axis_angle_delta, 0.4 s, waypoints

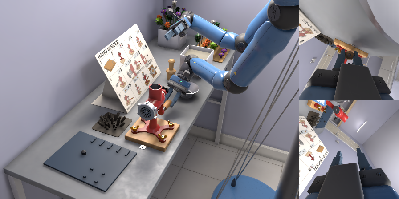R 554 -85 307, -1 100 -1, -77 0 64, 47. L 483 95 57, 17 79 -59, -96 1 -27, 27. Base. Camera 45 1264 901, 35 -76 -55, -91 -42 1

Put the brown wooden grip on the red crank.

right position: 0.0 0.0 0.0
left position: 0.1 2.6 0.0; rotation: 0.96 -0.18 -0.23 0.1; gripper: 0.0
base: 0.0 0.0 0.0
